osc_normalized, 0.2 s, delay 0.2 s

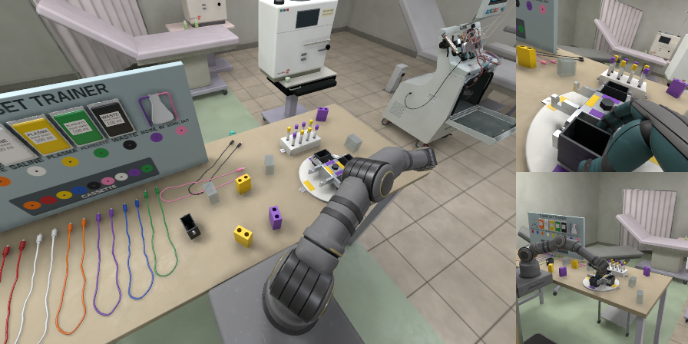R 275 -420 67, 0 51 -86, 100 1 0, 42, tips 12 11 105, 18 67 105, 3 65 106. Base. Camera 8 122 672, 58 -30 -75, -46 -89 0

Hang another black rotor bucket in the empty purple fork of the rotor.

[0.000, 0.002, 0.037, 0.000, 0.000, 0.000, -0.30, 0.006, 0.001, 0.000, 0.000, 0.000, 0.000, 0.001, 0.006, 0.000, 0.000, 0.000, 0.000]
